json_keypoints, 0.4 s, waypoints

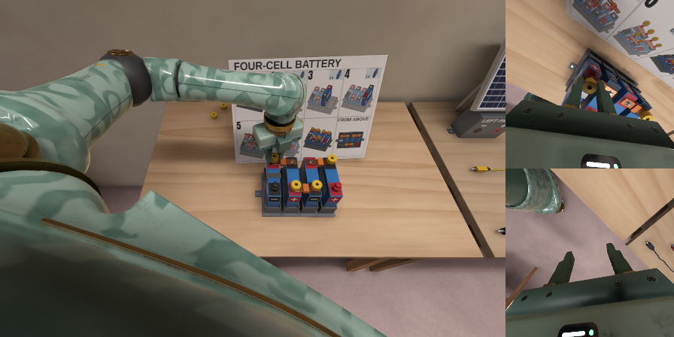R 403 -342 227, 1 0 -100, 100 -7 1, 60. L 426 164 151, 0 0 -100, 78 -62 0, 24. Base. Camera 98 35 648, 45 27 -85, 52 -86 0
{"right": {"points": [401.5, -341.0, 346.7, 362.6, -338.5, 226.3, 442.8, -344.5, 227.1]}, "left": {"points": [426.5, 164.5, 271.4, 443.7, 150.6, 151.3, 408.9, 178.3, 151.4]}, "base": [0.0, 0.0, 0.000]}

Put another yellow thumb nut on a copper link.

{"right": {"points": [401.5, -341.0, 346.7, 362.5, -338.6, 226.3, 442.7, -344.6, 227.1]}, "left": {"points": [426.2, 164.6, 264.8, 431.0, 155.8, 144.8, 421.7, 173.5, 144.8]}, "base": [0.1, -0.1, 0.000]}
